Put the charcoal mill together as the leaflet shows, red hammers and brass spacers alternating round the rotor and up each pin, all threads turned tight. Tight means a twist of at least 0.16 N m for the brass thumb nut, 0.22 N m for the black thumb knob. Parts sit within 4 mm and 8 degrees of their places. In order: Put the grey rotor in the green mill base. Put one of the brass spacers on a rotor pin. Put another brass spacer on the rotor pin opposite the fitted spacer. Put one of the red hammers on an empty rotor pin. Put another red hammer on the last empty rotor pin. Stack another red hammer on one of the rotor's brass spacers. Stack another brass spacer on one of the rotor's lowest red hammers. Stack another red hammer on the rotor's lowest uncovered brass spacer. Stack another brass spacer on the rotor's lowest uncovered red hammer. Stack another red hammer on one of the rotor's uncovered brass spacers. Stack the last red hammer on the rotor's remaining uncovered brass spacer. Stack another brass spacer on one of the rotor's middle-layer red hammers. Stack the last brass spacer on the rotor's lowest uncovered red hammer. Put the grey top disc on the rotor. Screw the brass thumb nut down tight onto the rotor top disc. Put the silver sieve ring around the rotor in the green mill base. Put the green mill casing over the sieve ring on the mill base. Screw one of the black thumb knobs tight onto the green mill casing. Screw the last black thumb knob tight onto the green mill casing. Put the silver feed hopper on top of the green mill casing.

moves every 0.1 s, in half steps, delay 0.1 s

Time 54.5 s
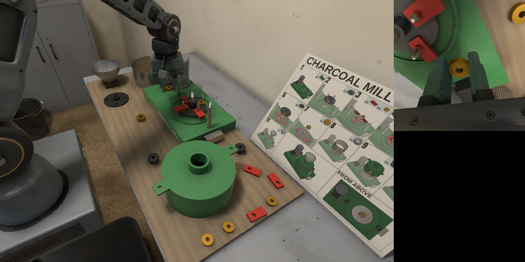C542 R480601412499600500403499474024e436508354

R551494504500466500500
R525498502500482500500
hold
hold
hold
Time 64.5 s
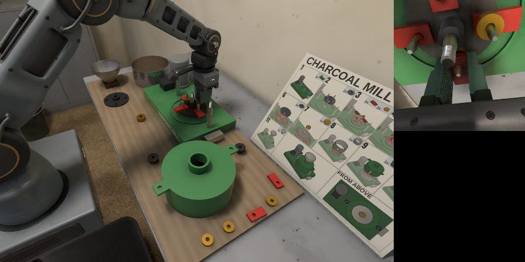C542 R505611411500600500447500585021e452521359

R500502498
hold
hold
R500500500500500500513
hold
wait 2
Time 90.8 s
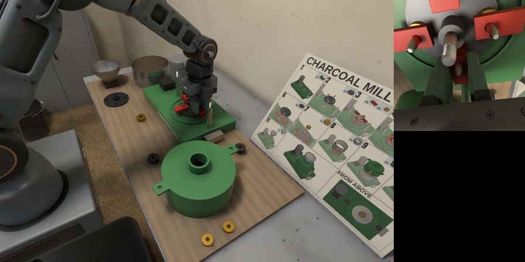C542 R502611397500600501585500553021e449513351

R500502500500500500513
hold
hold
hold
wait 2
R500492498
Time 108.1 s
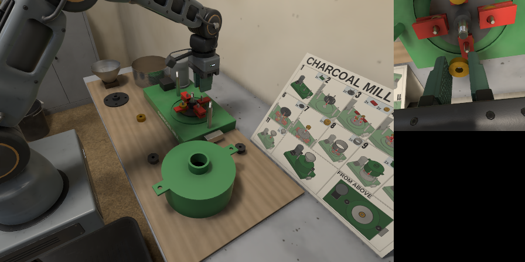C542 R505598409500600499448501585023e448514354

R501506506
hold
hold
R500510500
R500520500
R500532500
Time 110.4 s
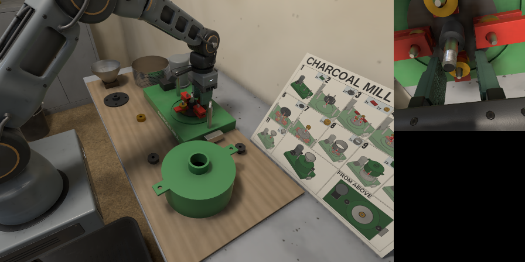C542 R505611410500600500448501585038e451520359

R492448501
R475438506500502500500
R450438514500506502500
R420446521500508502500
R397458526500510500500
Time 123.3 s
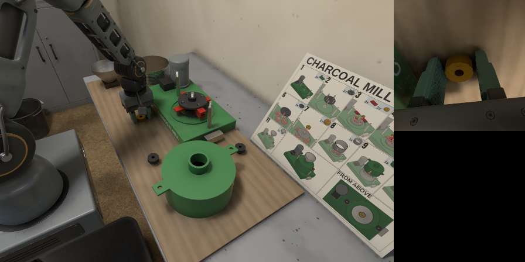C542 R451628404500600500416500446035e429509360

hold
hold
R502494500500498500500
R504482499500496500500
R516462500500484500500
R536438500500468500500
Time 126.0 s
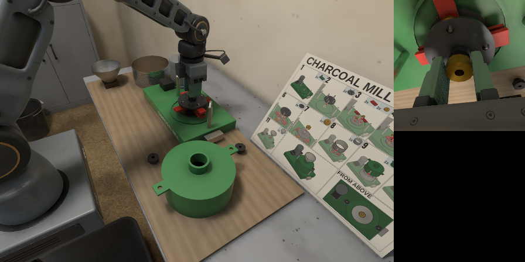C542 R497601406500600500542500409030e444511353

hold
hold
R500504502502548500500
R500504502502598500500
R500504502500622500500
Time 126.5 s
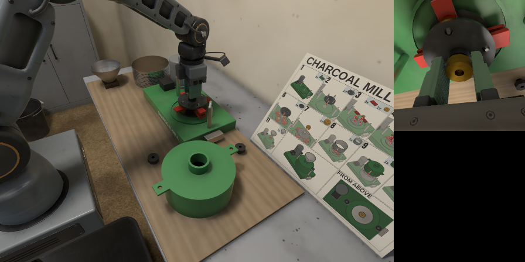C542 R497602405500600500540500408030e444511353

R500504502500622500500
R500504502502624500500
R500504502502624500500
R500504502502626500500
R500504502502624500500
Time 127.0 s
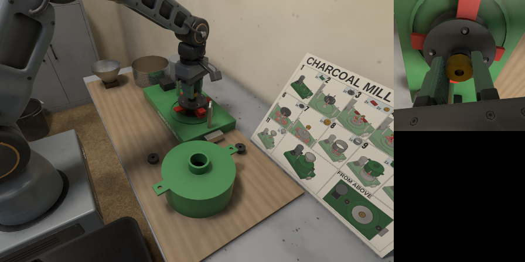C542 R497602405500600500430500428030e444511353

R500504502502624500500
R500504502502622500500
R500504502502624500500
R500504502502626500500
R500504500500624500500
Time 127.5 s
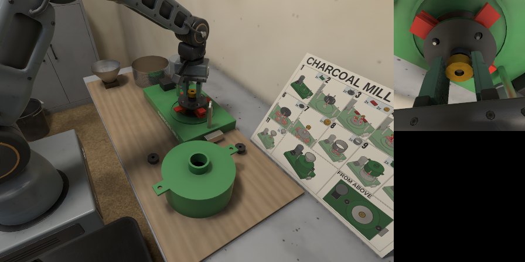C542 R497602405500600500405500530030e444511353

R500504500500624502500
R500504500502624502500
R500504500502624500500
R500502500502624500500
R500502500502624502500
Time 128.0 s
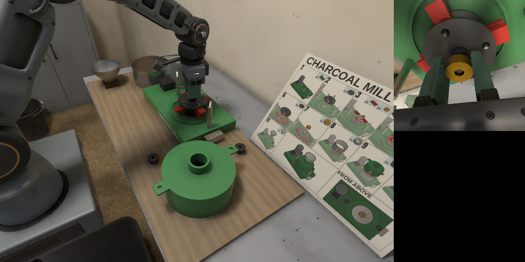C542 R497602405500600500483500599030e444511353

R500502500502624502500
R500502500502624500500
R500502500500622500500
R498502500500622500500
R498502502502622500500
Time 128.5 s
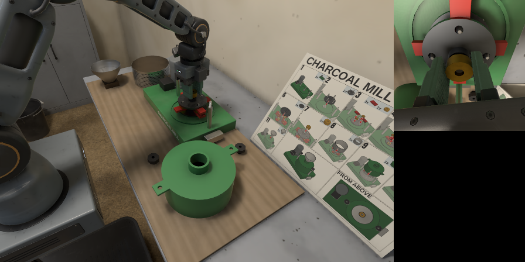C542 R497602405500600500581500559030e444511353

R498502502502622500500
R500502502500624500500
R500502502500616500500
R500502500502574500500
hold
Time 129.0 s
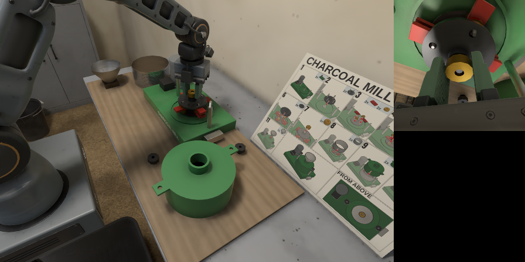C542 R497602405500600500590500456030e444511353

R500502500500504500500
hold
hold
R500502502500500500510
R500502502500500500509
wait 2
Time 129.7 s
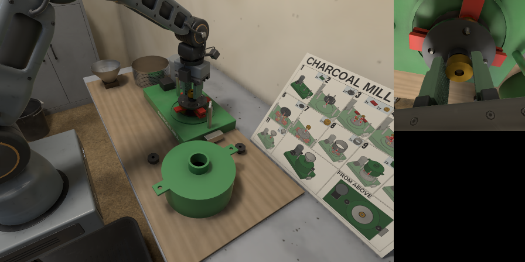C542 R497602405500600500583500445030e444511353

hold
hold
R500500498500492500500
R500500500500450500500
R500500500500406500500
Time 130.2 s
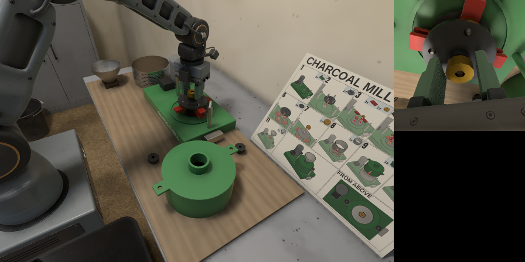C542 R497603406500600500586500449039e444511353

R500500500500382500500
R500500500500378500500
R500500500500376500500
R500500500500376500500
R500500500500376500500
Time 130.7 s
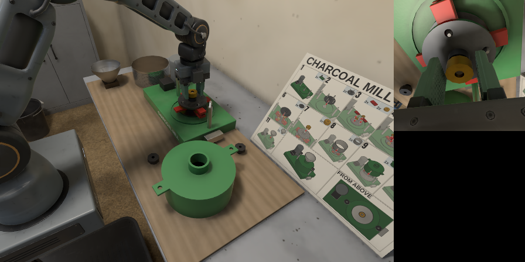C542 R497603406500600500587500550039e444511353

R500500500500376500500
R500500500500378498500
R500500500500378498500
R500498500500378500500
R500500500498376500500
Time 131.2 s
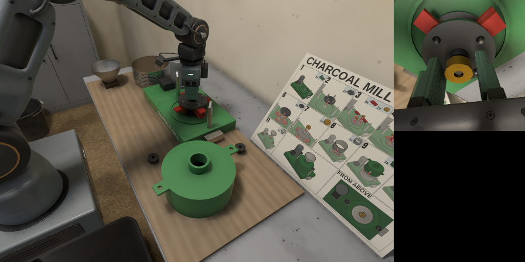C542 R497603406500600500493500600039e444511353

R500500500500378500500
R500500500500378500500
R502500498500378500500
R500500500500378498500
R500500500500376498500
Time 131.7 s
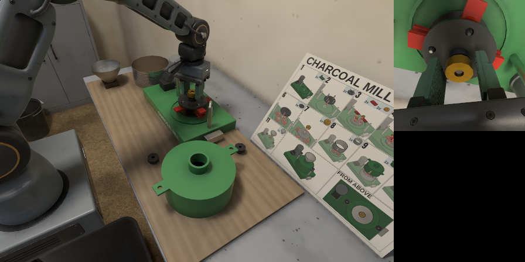C542 R497603406500600500408500539039e444511353

R500500500500376500500
R500500500498378500500
R500500500500378500500
R500500500500376500500
R500500500500376500500
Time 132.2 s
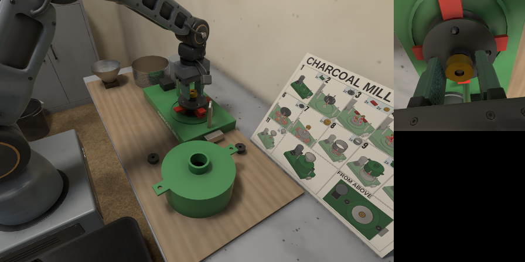C542 R497603406500600500424500435039e444511353

R500500500500376498500
R500500500500378498500
R500500500500378500500
R500500500500386500500
R500500500500426500500
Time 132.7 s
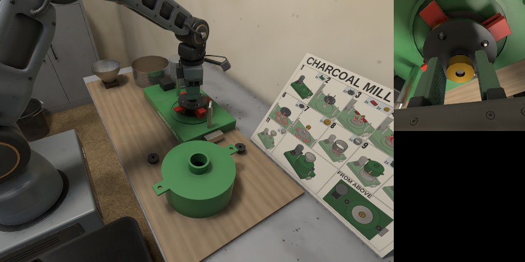C542 R497603406500600500524500403039e444511353

R500498498500472500500
R500500500
hold
R500500500500500500461
hold
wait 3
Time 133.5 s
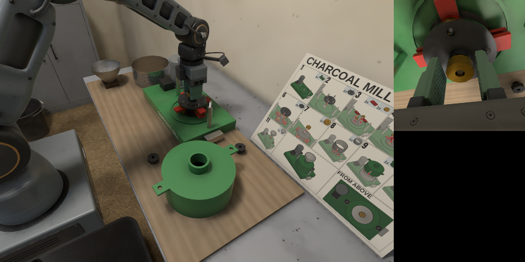C542 R497603406500600500545500411039e444511353

hold
hold
hold
R500500502500508500500
R500500502500550500500
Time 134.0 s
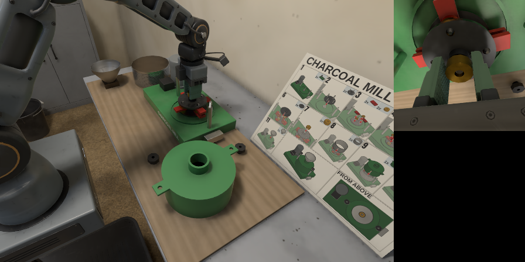C542 R497603405500600500545500411030e444511353

R500500502500594500500
R500500502500620500500
R500500502502624500500
R500500502502624500500
R500500502500624500500
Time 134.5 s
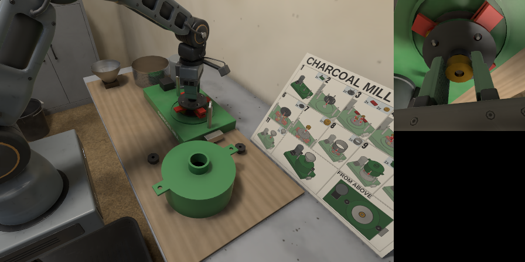C542 R497603405500600500470500405030e444511353

R500500502502624500500
R500500502502624500500
R500500502502624500500
R500500502502624500500
R500500502502624500500
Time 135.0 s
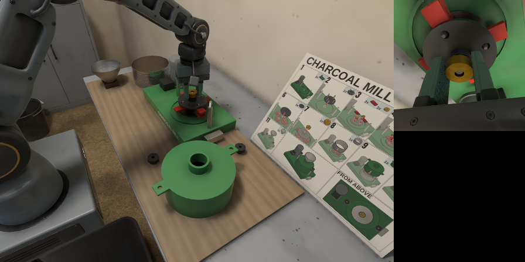C542 R497603405500600500401500485030e444511353

R500500502502624500500
R500500502502624500500
R500500502502622500500
R500500502502624500500
R500500502502624500500
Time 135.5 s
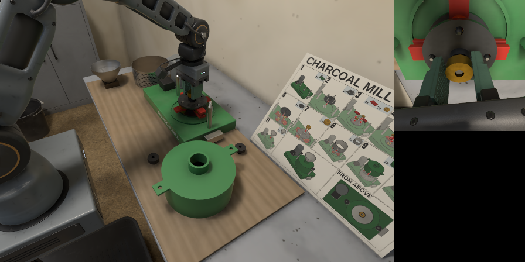C542 R497603405500600500433500575030e444511353

R500500502502624500500
R500500502502624500500
R500500502502622500500
R500500502502624500500
R500500502502624500500
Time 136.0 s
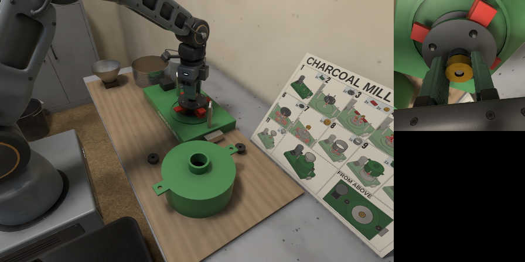C542 R497603405500600500547500588030e444511353

R500500502502624500500
R500500502502622500500
R500500502502622500500
R500500502500624500500
R500500502500616500500
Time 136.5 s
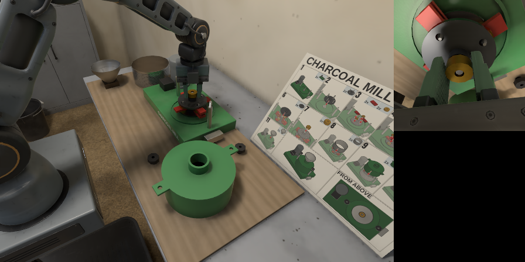C542 R497603405500600500600500497030e444511353

R500500502502574500500
hold
hold
R500500502500500500500
hold
hold
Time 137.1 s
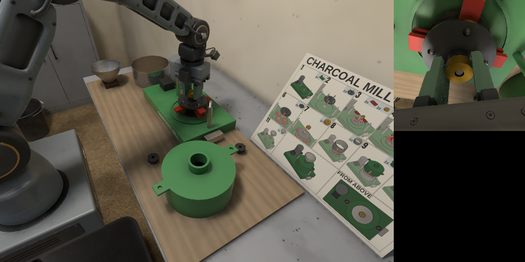C542 R497603405500600500583500445030e444511353

R500500502500500500510
R500500502500500500509
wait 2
R500500498500490500500
R500500498500450500500
R500500500500406500500
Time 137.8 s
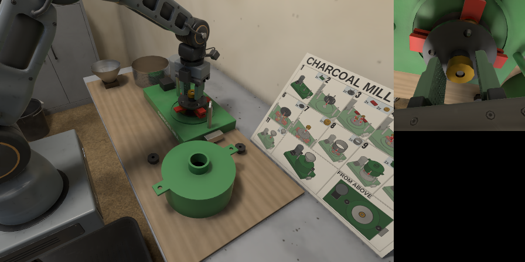C542 R497603406500600500585500447039e444511353

R500500500500382500500
R500500500500376500500
R500500500500376500500
R500500500500378500500
R500500500500378500500
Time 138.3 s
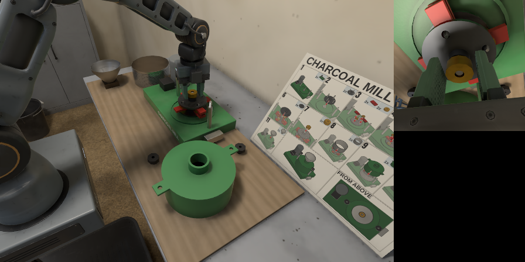C542 R497603406500600500591500541039e444511353

R500500500500376500500
R500500500500376500500
R500500500500376500500
R500500500500378500500
R500500500500378500500
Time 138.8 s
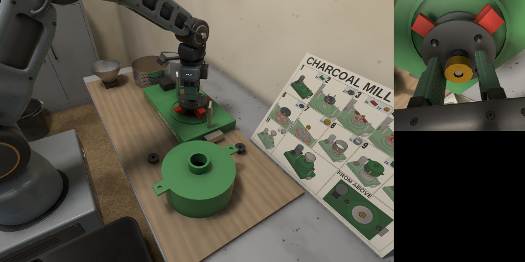C542 R497603406500600500504500600039e444511353

R500500500500376500500
R500500498500378500500
R500500498500376500500
R500500500500376500500
R500500500500378498500
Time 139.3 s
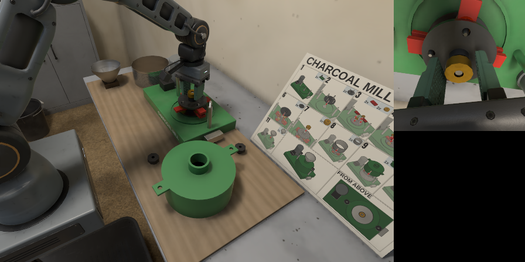C542 R497603406500600500413500548039e444511353

R500500500500378498500
R500498500500378500500
R500500500500378500500
R500500500500376500500
R500500500500376498500
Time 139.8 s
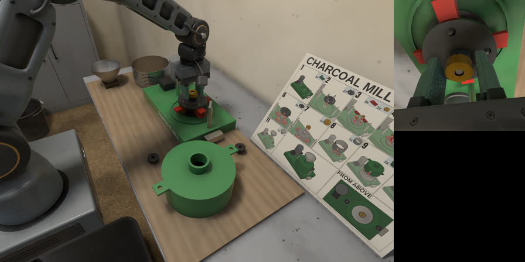C542 R497603406500600500417500444039e444511353

R500500500500378498500
R500500500500378500500
R500500500498376500500
R502500500500384500500
R500500500500426500500
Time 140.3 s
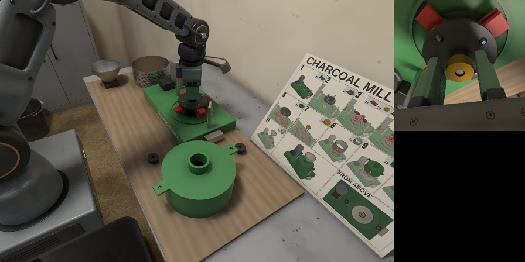C542 R497603406500600500513500401039e444511353

R500498500500470500500
hold
R500500500
R500500500500502500461
hold
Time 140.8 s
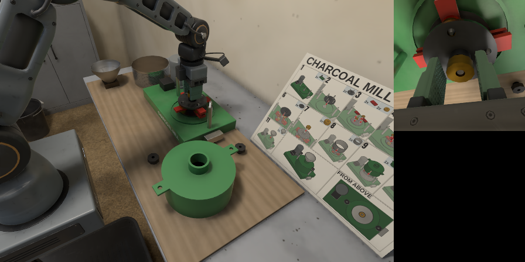C542 R497603406500600500545500411039e444511353

R500500500
hold
hold
hold
R500500500500508500500
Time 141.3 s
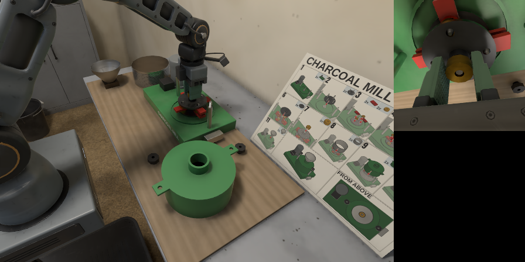C542 R497603405500600500545500411030e444511353

R500500500502548500500
R500500500502594500500
R500500500500618500500
R500500502500624500500
R500500502500624500500
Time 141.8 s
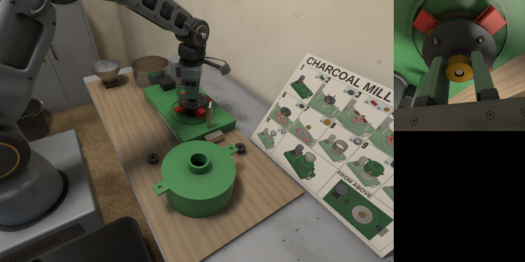C542 R497603405500600500480500402030e444511353

R500500502502622500500
R500500502502624500500
R500500502502624500500
R500500502502624500500
R500500502502622500500
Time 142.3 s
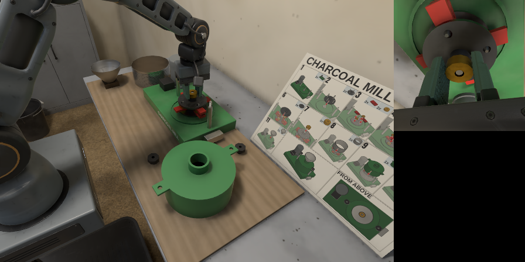C542 R497603405500600500403500475030e444511353

R500500502502622500500
R500500502502624500500
R500500502502622500500
R500500502502624500500
R500500502502624500500
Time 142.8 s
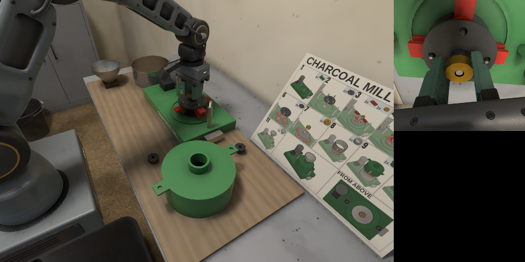C542 R497603405500600500426500567030e444511353

R500500502502624500500
R500500502502622500500
R500500502502624500500
R500500502502624500500
R500500502502622500500
